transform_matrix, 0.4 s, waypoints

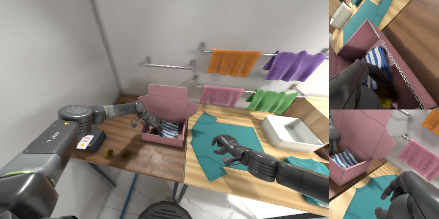R 404 -196 902, 21 22 -95, 95 19 26, 8, tips 15 30 124, 15 64 125, 7 44 74, -10 40 66, -22 39 59. L 545 155 788, 11 9 -99, 7 99 9, 53, tips 15 -12 124, 23 -81 125, 7 -81 125, -10 -41 66, -21 -39 59. Base. Head 8 42. Camera 81 11 1435, 72 10 -68, 14 -99 0
right matrix: -0.242 0.946 0.214 0.404 0.955 0.194 0.222 -0.196 0.169 0.258 -0.951 0.902; gripper: 0.008; thumb: 0.015 0.030 0.124; index: 0.015 0.064 0.125; middle: 0.007 0.044 0.074; ring: -0.010 0.040 0.066; little: -0.022 0.039 0.059
left matrix: -0.991 0.066 0.113 0.545 0.076 0.993 0.087 0.155 -0.107 0.095 -0.990 0.788; gripper: 0.053; thumb: 0.015 -0.012 0.124; index: 0.023 -0.081 0.125; middle: 0.007 -0.081 0.125; ring: -0.010 -0.041 0.066; little: -0.021 -0.039 0.059
base: 0.000 0.000 0.000
head: 0.140 0.735

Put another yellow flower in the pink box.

right gripper: 0.009; ring: -0.010 0.040 0.065; little: -0.021 0.039 0.060
left matrix: -0.993 0.057 0.105 0.535 0.066 0.995 0.080 0.157 -0.100 0.086 -0.991 0.880; gripper: 0.054; ring: -0.010 -0.041 0.065
